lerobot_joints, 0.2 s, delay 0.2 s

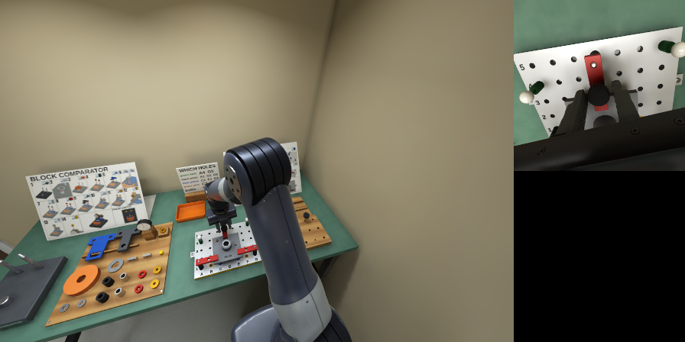R joints -21 39 91 0 50 12, 477 157 64, 1 0 -100, 15 -99 0, 35. Torso joints 545. Base. Camera 25 132 706, 76 -20 -61, -25 -97 0
{"j1.pos": -20.6, "j2.pos": 38.7, "j3.pos": 91.1, "j4.pos": -0.2, "j5.pos": 49.9, "j6.pos": 12.4, "grip.pos": 32, "t1.pos": 544.7, "forward.pos": 0.0, "left.pos": 0.0, "turn_left.pos": 0.0}

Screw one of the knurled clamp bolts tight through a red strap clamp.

{"j1.pos": -20.7, "j2.pos": 38.7, "j3.pos": 91.0, "j4.pos": -0.3, "j5.pos": 50.0, "j6.pos": -43.1, "grip.pos": 32, "t1.pos": 544.7, "forward.pos": 0.2, "left.pos": 0.0, "turn_left.pos": 0.0}
